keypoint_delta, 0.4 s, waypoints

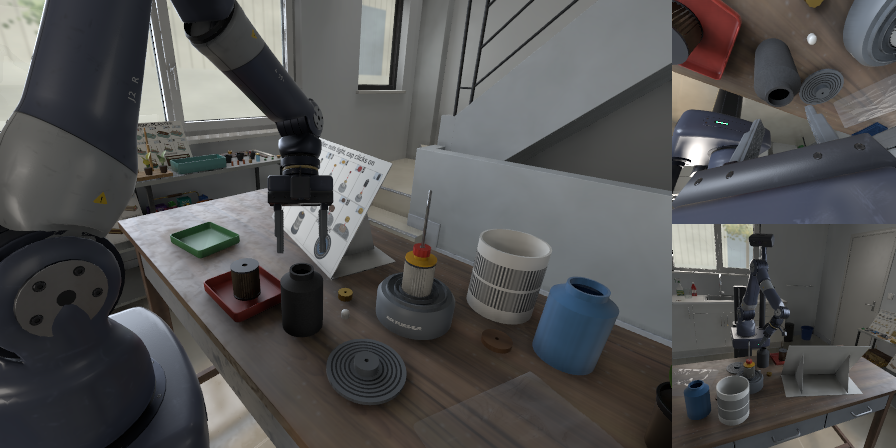R -53 270 518, 4 88 -48, 100 0 9, 61. Base. Camera 438, 1 40 92, 100 -3 0

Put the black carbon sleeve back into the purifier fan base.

R500540500 B500500500
